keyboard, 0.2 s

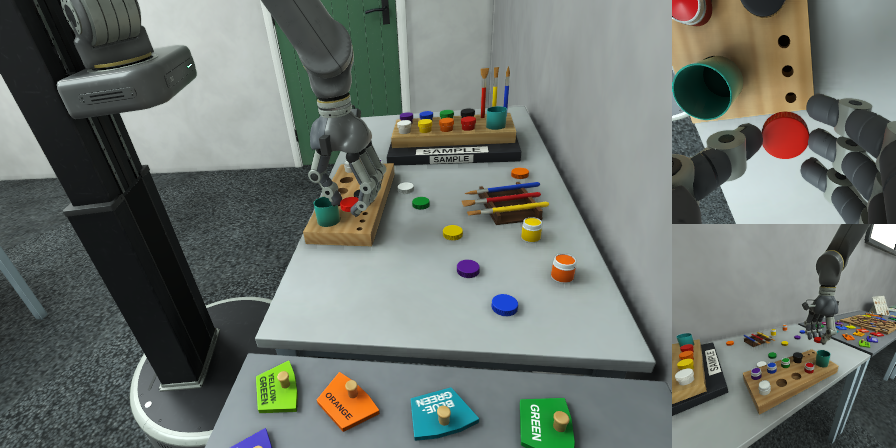R -33 411 750, 1 100 0, 91 -1 -42, 36, tips 0 -30 175, 30 26 177, 0 30 178, -30 27 178. Base. Camera 530, -8 53 84, 99 14 0

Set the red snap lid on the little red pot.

> a15 r5 w47 x15
